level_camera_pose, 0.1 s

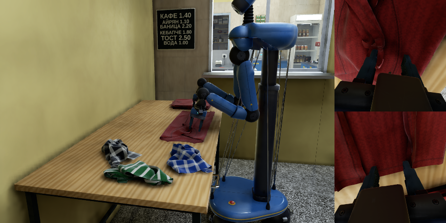R 229 528 2119, -16 99 4, -96 -17 23, 50. L 164 521 1623, -21 98 5, 95 22 -23, 50. Base. Camera 1359, 0 25 97, 100 2 0
R557632780484599504404483523050 L541630656479598505595522477050 B500500500

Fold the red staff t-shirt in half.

R560629779480598505405480523050 L543628656477597505595524477050
